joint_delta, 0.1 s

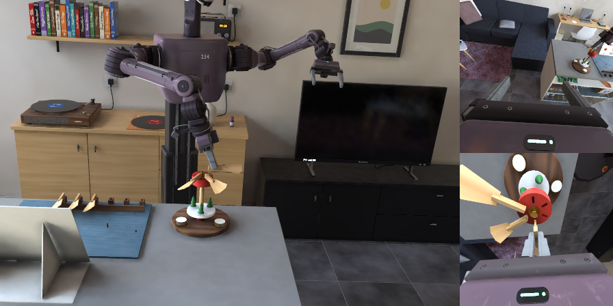R joints 99 27 -106 75 -61 19 71, 604 -67 230, 10 34 -93, -96 29 0, 7. L joints 104 139 -72 109 -75 41 -122, 274 552 420, 79 -30 -53, -32 -95 5, 110. Torso joints 893. Base. Camera 2029 -567 855, -87 34 -36, 34 94 5

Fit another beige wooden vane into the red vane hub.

R498501500502502497501493 B500500500
